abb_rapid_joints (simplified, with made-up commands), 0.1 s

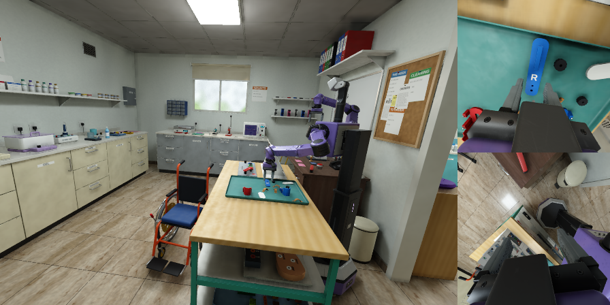R joints 156 52 64 112 90 129 -100, 360 -200 462, 0 0 -100, -94 -35 0, 94. L joints 104 137 57 127 -85 -92 -17, 207 518 47, 0 0 -100, -64 -77 0, 44. Torso joints 823. Base. Camera -721 1503 523, 81 -55 -22, -55 -83 5
T_ROB_R: MoveAbsJ [155.5,51.6,64.4,111.9,89.5,128.5,-99.9], v10, fine, tool0;
T_ROB_R: g_MoveTo 94.0;
T_ROB_L: MoveAbsJ [103.5,136.7,57.2,126.6,-84.7,-92.5,-17.2], v10, fine, tool0;
T_ROB_L: g_MoveTo 43.9;
Set_torso [823.2];
Set_base [0.0,0.0,0.0];

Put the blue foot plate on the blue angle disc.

T_ROB_R: MoveAbsJ [155.6,51.6,64.4,111.9,89.5,128.7,-100.0], v10, fine, tool0;
T_ROB_L: MoveAbsJ [103.3,134.4,52.5,123.9,-89.2,-86.1,-18.4], v200, fine, tool0;
